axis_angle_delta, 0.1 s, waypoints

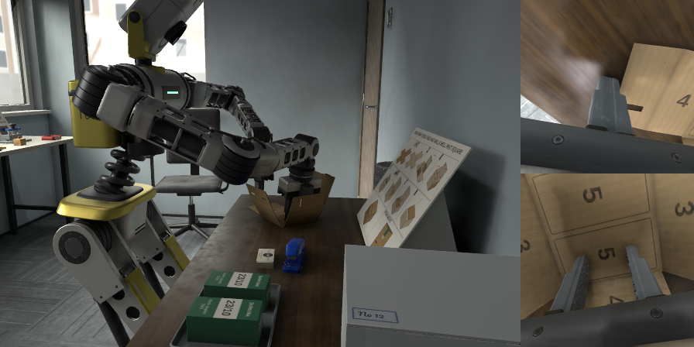R 417 108 15, -11 15 -98, 79 61 0, 40. L 287 278 15, 0 0 -100, 61 -79 0, 0. Base. Camera 496 -993 363, -16 97 -20, 99 16 0

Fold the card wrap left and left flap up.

right position: 0.0 0.0 -0.6; rotation: 0.29 0.57 -0.77 0.2
left position: 0.4 -0.3 -0.4; rotation: -0.43 0.18 0.88 0.3
base: 0.0 0.0 0.0
